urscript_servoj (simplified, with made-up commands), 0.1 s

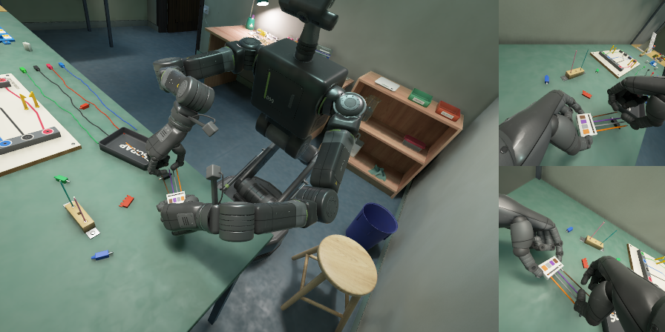R joints 88 13 -68 87 50 -98 75, 574 4 88, -14 9 -99, 97 -17 -16, 2, tips 17 35 106, 18 60 108, 6 43 74, -10 40 66, -22 39 60. L joints 65 23 -30 67 85 -80 22, 607 82 70, -45 -68 -58, -89 40 22, 27, tips 12 -17 124, 16 -73 126, 7 -45 62, -10 -43 56, -22 -42 50. Torso joints 177. Base. Camera 859 400 597, -65 -37 -66, -66 71 24
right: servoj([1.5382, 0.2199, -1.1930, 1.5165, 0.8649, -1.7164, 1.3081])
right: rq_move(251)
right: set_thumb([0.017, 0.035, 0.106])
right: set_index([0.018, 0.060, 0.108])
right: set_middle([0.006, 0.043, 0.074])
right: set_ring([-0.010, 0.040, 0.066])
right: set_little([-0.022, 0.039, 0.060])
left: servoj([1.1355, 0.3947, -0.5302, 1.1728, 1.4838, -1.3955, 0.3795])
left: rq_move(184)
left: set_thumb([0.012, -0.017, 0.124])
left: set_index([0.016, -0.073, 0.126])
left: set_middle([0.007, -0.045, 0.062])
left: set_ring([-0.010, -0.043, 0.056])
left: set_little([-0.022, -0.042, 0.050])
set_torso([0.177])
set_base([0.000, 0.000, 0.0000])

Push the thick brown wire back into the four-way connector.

right: servoj([1.5736, 0.1927, -1.1945, 1.3678, 1.0083, -1.7334, 1.2938])
right: rq_move(250)
right: set_thumb([0.017, 0.034, 0.106])
right: set_index([0.018, 0.059, 0.108])
right: set_ring([-0.010, 0.040, 0.065])
left: servoj([1.0987, 0.4036, -0.5136, 1.2171, 1.4913, -1.3648, 0.3516])
left: rq_move(223)
left: set_thumb([0.015, -0.035, 0.121])
left: set_index([0.017, -0.055, 0.122])
left: set_ring([-0.011, -0.043, 0.056])
set_base([0.000, 0.000, -0.0002])
